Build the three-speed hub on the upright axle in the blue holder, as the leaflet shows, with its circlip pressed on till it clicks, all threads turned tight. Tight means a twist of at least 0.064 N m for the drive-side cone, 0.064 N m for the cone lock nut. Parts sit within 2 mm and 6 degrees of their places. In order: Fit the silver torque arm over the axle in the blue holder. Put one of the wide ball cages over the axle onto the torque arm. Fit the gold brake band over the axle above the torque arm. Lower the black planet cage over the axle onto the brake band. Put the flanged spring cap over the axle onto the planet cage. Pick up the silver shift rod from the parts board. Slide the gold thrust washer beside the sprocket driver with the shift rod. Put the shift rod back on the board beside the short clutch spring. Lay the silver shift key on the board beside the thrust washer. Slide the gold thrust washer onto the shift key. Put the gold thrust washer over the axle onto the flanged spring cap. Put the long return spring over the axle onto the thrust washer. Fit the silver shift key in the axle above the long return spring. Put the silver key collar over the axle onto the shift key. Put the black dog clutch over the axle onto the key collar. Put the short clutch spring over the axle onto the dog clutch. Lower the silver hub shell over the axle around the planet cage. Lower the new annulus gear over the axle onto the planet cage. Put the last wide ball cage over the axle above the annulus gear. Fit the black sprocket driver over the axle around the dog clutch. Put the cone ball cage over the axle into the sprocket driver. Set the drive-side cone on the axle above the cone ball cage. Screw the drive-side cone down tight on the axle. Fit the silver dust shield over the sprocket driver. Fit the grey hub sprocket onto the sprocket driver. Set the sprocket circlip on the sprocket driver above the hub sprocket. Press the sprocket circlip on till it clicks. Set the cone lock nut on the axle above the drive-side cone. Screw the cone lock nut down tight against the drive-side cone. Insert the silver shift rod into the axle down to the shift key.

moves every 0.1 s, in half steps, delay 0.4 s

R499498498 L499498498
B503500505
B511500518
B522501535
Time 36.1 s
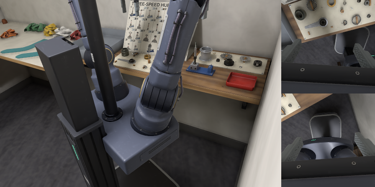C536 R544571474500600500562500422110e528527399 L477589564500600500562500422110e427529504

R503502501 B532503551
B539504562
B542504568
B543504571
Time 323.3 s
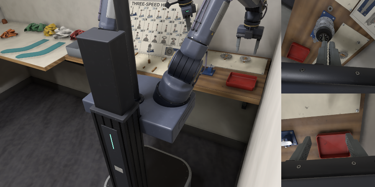C536 R621634507500600500586500448072e571536461 L552612533524597497513500599018e465529515

L494600501496510488500
L496596500497506495500
L497582499
L496566497
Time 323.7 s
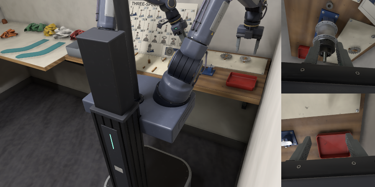C536 R621634507500600500586500448072e571536461 L550630533543589486531500595034e463532525

L497542499
L497524499
hold
hold
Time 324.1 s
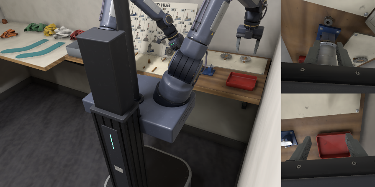C536 R621634508500600500586500448072e571536461 L549649534547587482536500593034e469541537

hold
L499506498
L499512498
L498522496
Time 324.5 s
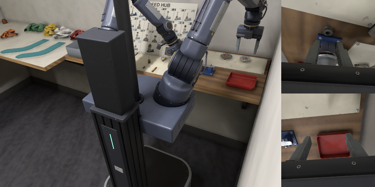C536 R621634507500600500586500448072e571536461 L549656534547587482535500594034e472544541

L496526497
L496526497
L496520497
L499510498
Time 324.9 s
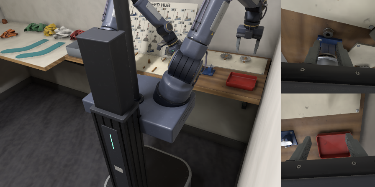C536 R621634507500600500586500448072e571536461 L549658533547587482536500593034e473545541

L497506499
hold
L497500499
hold
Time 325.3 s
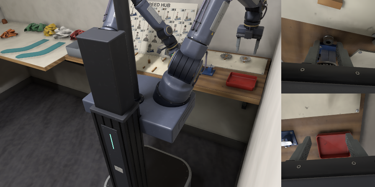C536 R621634508500600500586500448072e571536461 L549663533547587482535500594034e475548544

L499498498500500500466
hold
hold
hold
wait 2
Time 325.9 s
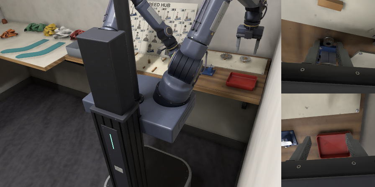C536 R621634507500600500586500448072e571536461 L549663533547587482535500593034e475549544

L497496499
L497492499
L497478499
L497460499
L497440499
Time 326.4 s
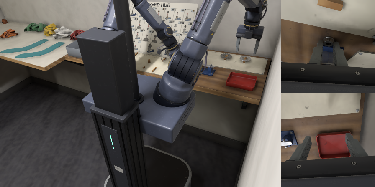C536 R621634507500600500586500448072e571536461 L549663533547587482535500593020e475549544

L497422499e461458464
L499404498e453456457
L499394498
L498388501
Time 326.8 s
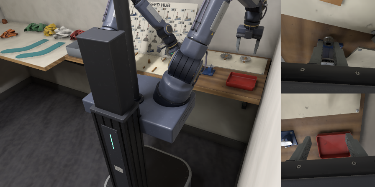C536 R621634508500600500586500448072e571536461 L549659533547587482535500594020e474546542

L497386499
L503394496
L511400495
L522422491
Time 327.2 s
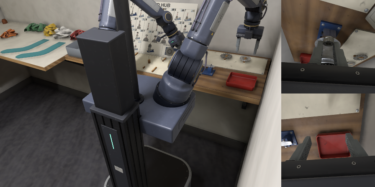C536 R621634507500600500586500448072e571536461 L549641533547587482535500594020e465537533

L532448488
L537478485
L537498485
L529510487
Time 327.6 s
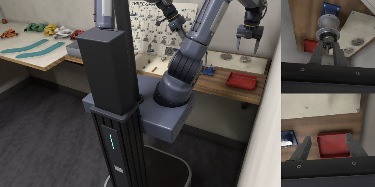C536 R621634507500600500586500448072e571536461 L550619533547587482535500593020e456531524

L519514493
L507512496
hold
hold
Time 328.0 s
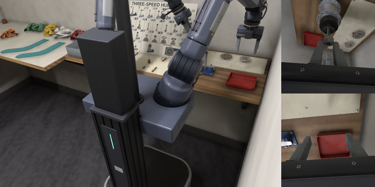C536 R621634508500600500586500448072e571536461 L557613530546587482536500593020e460531523

hold
L501502497
L505504497
L511510495
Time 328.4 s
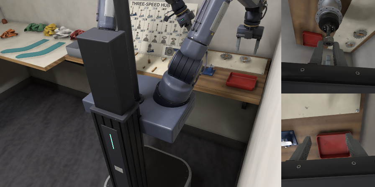C536 R621634507500600500586500448072e571536461 L560615529547587482536500593020e463532523

L514512493
L512512492
L508508494
L503506496
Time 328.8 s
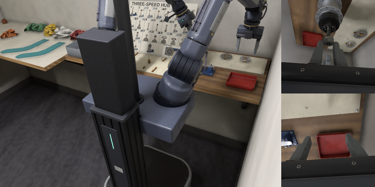C536 R621634507500600500586500448072e571536461 L561616529547587482536500593020e465532523

L499508498
L497514499
L496522500
L497524499
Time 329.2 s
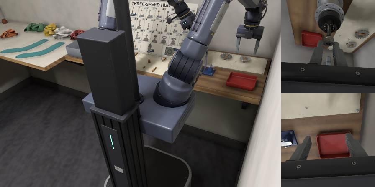C536 R621634507500600500586500448072e571536461 L564619528547587482536500593020e467533523

L497524499
L497518499
L497510499
hold
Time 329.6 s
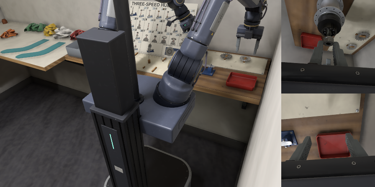C536 R621634507500600500586500448072e571536461 L564622528547587482536500593020e468534524

hold
L499502498500500500510
L499502498500500500509
hold
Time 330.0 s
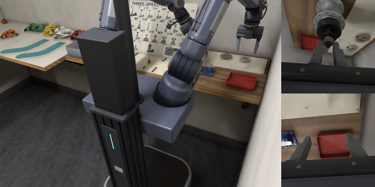C536 R621634507500600500586500448072e571536461 L564625528547587482535500593020e470535525

hold
L497498499501496502500
L496498500504488507500
L496500500506478517500
L496502502508466529500
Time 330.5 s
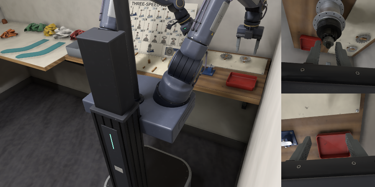C536 R621634507500600500586500448072e571536461 L564626528547587482535500593030e470535525

L495502503507458537500e551500442
L495500503506456538500
L493500504502454539500e565516442
L491500500499454538500e574524433
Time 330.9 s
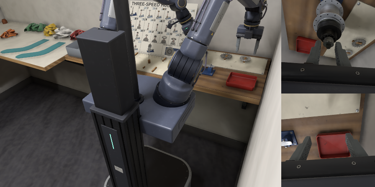C536 R621634507500600500586500448072e571536461 L563626528541591489525500597029e472534521

L492500497498460535500e568528440
L495500498497472524500e552526460
L496500500498484514471
L496498500498494505500
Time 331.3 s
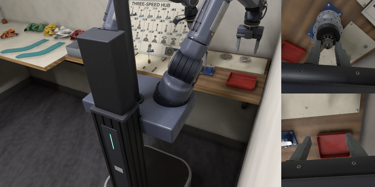C536 R621634508500600500586500448072e571536461 L563626529516599501493500600029e483535509

hold
L497498499500500500500
hold
hold
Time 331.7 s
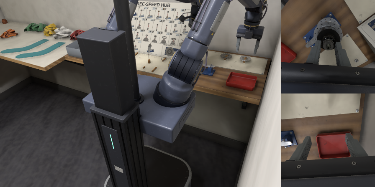C536 R621634507500600500586500448072e571536461 L562626528500600500476500597029e494539500

L497500499500510500500e506504490
L497500499500528500500e506504486
L497500499500556500500
L497500499500584500500
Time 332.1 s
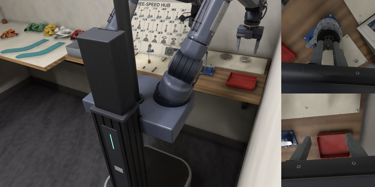C536 R621634507500600500586500448072e571536461 L562626528500600500476500597020e494539500

L497500499500604500500
L497500499500612500500
L497500499500616500500
L498500501500618500500
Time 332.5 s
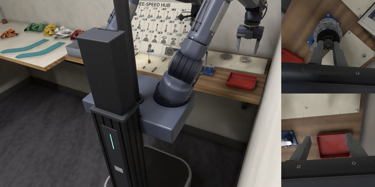C536 R621634507500600500586500448072e571536461 L562626528500600500503500600020e494540499

L498500501500618500500
L498500501500616500500
L498500501500616500500
L498500501500618500500
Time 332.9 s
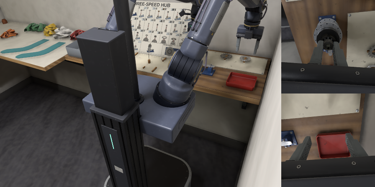C536 R621634507500600500586500448072e571536461 L562626528500600500574500567020e492539506

L498500501500616500500
L500500500500618500500
L500500500500618500500
L500500500500618500500
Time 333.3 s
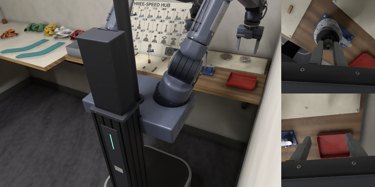C536 R621634507500600500586500448072e571536461 L562626528500600500598500482020e489540515

L500500500500616500500
L500500500500616500500
L502500499500618500500
L502500499500618500500
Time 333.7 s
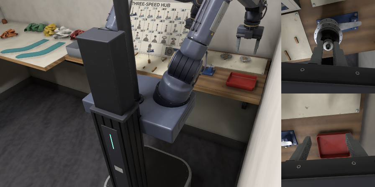C536 R621634507500600500586500448072e571536461 L562626528500600500561500421020e488541520

L502500499500618500500
L502500499499616498500
L502500499499618498500
L502500499499618498500
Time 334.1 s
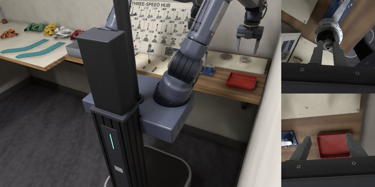C536 R621634507500600500586500448072e571536461 L562626528499600500483500401020e487543526

L501500497499618498500
L501500497500616500500
L501500497500618500500
L499500498500616500500
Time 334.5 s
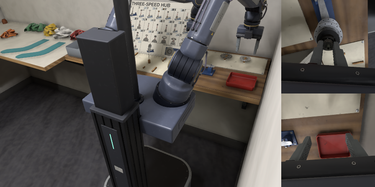C536 R621634507500600500586500448072e571536461 L562627529500600500416500445020e487546532

L499500498500616500500
L499500498500618500500
L499500498498616501500e502534535
L499500498498616501500
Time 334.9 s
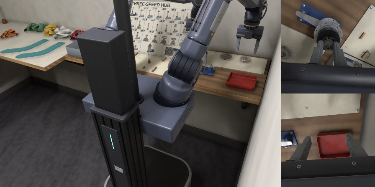C536 R621634508500600500586500448072e571536461 L562627529500600501403500524020e486550538

L499500498500600500500
L499500498500576500500e503522519
L497500499500546500500
L497500499500520500500
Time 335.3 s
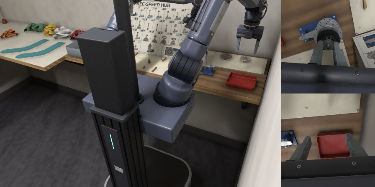C536 R621634507500600500586500448072e571536461 L562627528500600500451500587020e486555543

hold
hold
L497500499499500498510
L497500499499500498509
